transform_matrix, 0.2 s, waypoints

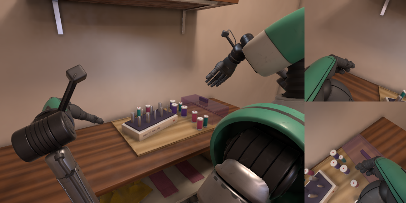R 463 -187 255, 41 60 -68, 48 -78 -40, 96, tips 15 -12 123, 21 106 124, 4 106 125, -13 107 122, -28 104 102. L 450 411 259, 49 -73 -48, -87 -43 -24, 96, tips 15 12 123, 21 -106 124, 4 -106 125, -13 -107 122, -28 -104 102. Base. Camera -10 535 452, 73 -59 -35, -63 -78 -1
right matrix: 0.775 0.478 0.413 0.463 0.160 -0.781 0.604 -0.187 0.611 -0.402 -0.682 0.255; gripper: 0.096; thumb: 0.015 -0.012 0.123; index: 0.021 0.106 0.124; middle: 0.004 0.106 0.125; ring: -0.013 0.107 0.122; little: -0.028 0.104 0.102
left matrix: 0.036 -0.871 0.491 0.450 -0.535 -0.432 -0.726 0.411 0.844 -0.236 -0.481 0.259; gripper: 0.096; thumb: 0.015 0.012 0.123; index: 0.021 -0.106 0.124; middle: 0.004 -0.106 0.125; ring: -0.013 -0.107 0.122; little: -0.028 -0.104 0.102
base: 0.000 0.000 0.000

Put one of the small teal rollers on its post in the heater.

right matrix: 0.775 0.479 0.413 0.463 0.159 -0.780 0.605 -0.188 0.612 -0.403 -0.680 0.255
left matrix: 0.036 -0.871 0.491 0.450 -0.536 -0.431 -0.726 0.409 0.843 -0.237 -0.482 0.260
base: -0.001 0.070 0.000
